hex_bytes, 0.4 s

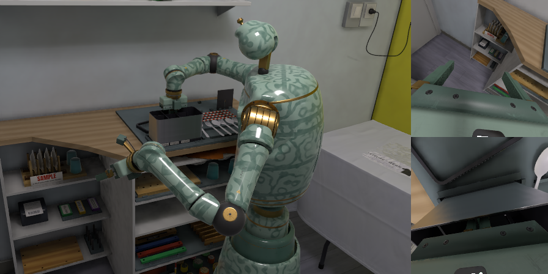R -93 703 1648, 1 100 0, 88 -1 47, 2. L -253 689 1184, -64 57 52, 62 -1 78, 110. Base. Camera 782, 3 42 91, 100 -7 0

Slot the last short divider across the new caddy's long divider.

7FC8057AD81380F7FDDBE800800800800800800000800800800
